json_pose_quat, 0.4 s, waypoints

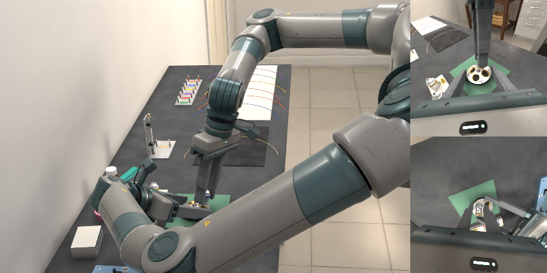R 539 -14 898, 21 15 -97, 27 94 21, 31. L 563 7 874, -39 -75 -53, -89 46 0, 75. Base. Camera 85 1085 1650, 33 -83 -45, -94 -34 -7
{"right": {"position": [0.539, -0.014, 0.898], "rotation": [0.093, 0.146, 0.981, 0.092], "gripper": 0.031}, "left": {"position": [0.563, 0.007, 0.874], "rotation": [0.413, 0.455, -0.748, 0.252], "gripper": 0.075}, "base": [0.000, 0.000, 0.000]}

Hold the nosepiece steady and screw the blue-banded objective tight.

{"right": {"rotation": [0.125, -0.337, 0.932, 0.037], "gripper": 0.027}, "left": {"rotation": [0.413, 0.456, -0.748, 0.251], "gripper": 0.067}}
